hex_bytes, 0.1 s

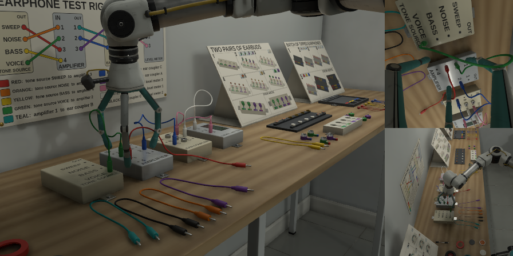R -141 261 834, -1 99 15, -7 -15 99, 104, tips 0 -62 199, 49 28 199, -48 28 199. Base. Camera 318, 0 25 97, 100 0 0

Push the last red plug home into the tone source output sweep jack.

8018027EF8558098006F0800800800800800800800800800800800800
